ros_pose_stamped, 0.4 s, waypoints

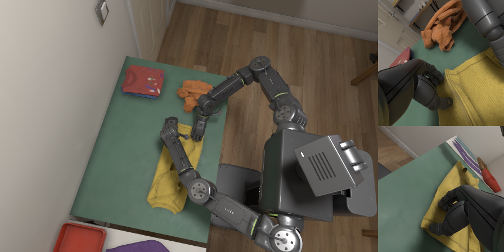R 373 -206 16, 0 0 -100, 6 100 0, 38, tips 12 14 105, 18 65 105, 3 65 105, -11 65 102, -23 67 92. L 513 -214 15, 0 0 -100, -14 99 0, 38, tips 12 -14 104, 17 -64 105, 3 -64 105, -11 -65 102, -23 -66 92. Base. Camera 428 200 1155, 1 -36 -93, -98 -20 7
right_pose: {position: {x: 0.3731, y: -0.2061, z: 0.0158}, orientation: {x: 0.032, y: 0.999, z: 0.001, w: 0.001}}
right_gripper: {position: 0.0382}
right_thumb: {thumb_x: 0.0125, thumb_y: 0.0140, thumb_z: 0.1046}
right_index: {index_x: 0.0175, index_y: 0.0647, index_z: 0.1049}
right_middle: {middle_x: 0.0035, middle_y: 0.0649, middle_z: 0.1049}
right_ring: {ring_x: -0.0105, ring_y: 0.0650, ring_z: 0.1022}
right_little: {little_x: -0.0233, little_y: 0.0665, little_z: 0.0916}
left_pose: {position: {x: 0.5132, y: -0.2145, z: 0.0152}, orientation: {x: 0.069, y: -0.998, z: 0.001, w: 0.000}}
left_gripper: {position: 0.0378}
left_thumb: {thumb_x: 0.0123, thumb_y: -0.0138, thumb_z: 0.1042}
left_index: {index_x: 0.0173, index_y: -0.0644, index_z: 0.1050}
left_middle: {middle_x: 0.0030, middle_y: -0.0640, middle_z: 0.1049}
left_ring: {ring_x: -0.0108, ring_y: -0.0646, ring_z: 0.1023}
left_little: {little_x: -0.0235, little_y: -0.0661, little_z: 0.0917}
base: {forward: 0.0000, left: 0.0000, turn_left: 0.000}

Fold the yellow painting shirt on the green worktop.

right_pose: {position: {x: 0.3733, y: -0.2063, z: 0.0135}, orientation: {x: 0.032, y: 0.999, z: 0.002, w: 0.000}}
right_gripper: {position: 0.0285}
right_thumb: {thumb_x: 0.0125, thumb_y: 0.0188, thumb_z: 0.1045}
right_index: {index_x: 0.0175, index_y: 0.0582, index_z: 0.1057}
right_middle: {middle_x: 0.0034, middle_y: 0.0597, middle_z: 0.1054}
right_ring: {ring_x: -0.0105, ring_y: 0.0600, ring_z: 0.1022}
right_little: {little_x: -0.0234, little_y: 0.0605, little_z: 0.0916}
left_pose: {position: {x: 0.5133, y: -0.2136, z: 0.0114}, orientation: {x: 0.069, y: -0.998, z: -0.001, w: 0.002}}
left_gripper: {position: 0.0288}
left_thumb: {thumb_x: 0.0125, thumb_y: -0.0189, thumb_z: 0.1047}
left_index: {index_x: 0.0178, index_y: -0.0583, index_z: 0.1056}
left_middle: {middle_x: 0.0037, middle_y: -0.0599, middle_z: 0.1055}
left_ring: {ring_x: -0.0108, ring_y: -0.0596, ring_z: 0.1023}
left_little: {little_x: -0.0235, little_y: -0.0611, little_z: 0.0917}
